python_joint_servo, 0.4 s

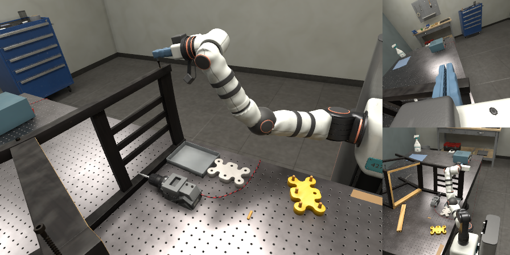R joints 102 48 54 -44 -75 14, 258 -702 375, 2 -98 -20, -100 -1 -3, 3. Torso joints 509. Camera 876 -182 627, -68 -47 -56, -51 86 -10
arm.servo_j([1.780, 0.838, 0.946, -0.769, -1.312, 0.246])
arm.gripper.move(0.003)
torso.move(0.509)

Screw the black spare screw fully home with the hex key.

arm.servo_j([1.785, 0.847, 0.974, -0.708, -1.330, 0.203])
arm.gripper.move(0.000)
